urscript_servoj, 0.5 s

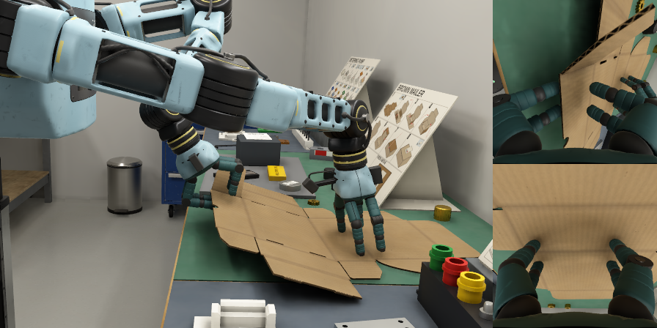R joints 76 1 -89 45 70 -72 -44, 615 -18 21, 22 1 -98, -3 100 0, 99, tips 18 -57 132, 19 57 132, -19 59 131, -19 -59 131. L joints 109 16 -133 137 -136 73 136, 367 79 49, 56 2 -83, 83 4 56, 33, tips 19 25 110, 19 -24 110, -19 -24 110, -19 25 111. Torso joints 733. Base. Camera 314 -926 357, 9 97 -22, 100 -8 4
servoj([1.3181, 0.0162, -1.5483, 0.7922, 1.2187, -1.2492, -0.7701]) # right
rq_move(30) # right
set_thumb([0.018, -0.057, 0.132]) # right
set_index([0.019, 0.057, 0.132]) # right
set_middle([-0.019, 0.059, 0.131]) # right
set_ring([-0.019, -0.059, 0.131]) # right
servoj([1.8975, 0.2766, -2.3220, 2.3845, -2.3718, 1.2802, 2.3777]) # left
rq_move(180) # left
set_thumb([0.019, 0.025, 0.110]) # left
set_index([0.019, -0.024, 0.110]) # left
set_middle([-0.019, -0.024, 0.110]) # left
set_ring([-0.019, 0.025, 0.111]) # left
set_torso([0.733])
set_base([0.000, 0.000, 0.0000])

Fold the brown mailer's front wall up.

servoj([1.3553, 0.2870, -1.5636, 1.3198, 1.2685, -1.3867, -0.5380]) # right
rq_move(50) # right
set_thumb([0.019, -0.052, 0.132]) # right
set_index([0.019, 0.051, 0.132]) # right
set_middle([-0.019, 0.051, 0.132]) # right
set_ring([-0.019, -0.051, 0.132]) # right
servoj([1.9088, 0.2740, -2.3352, 2.3680, -2.3918, 1.2740, 2.3796]) # left
rq_move(182) # left
set_thumb([0.019, 0.024, 0.110]) # left
set_index([0.019, -0.024, 0.109]) # left
set_middle([-0.019, -0.024, 0.109]) # left
set_ring([-0.019, 0.024, 0.109]) # left
set_base([0.000, 0.000, -0.0003])
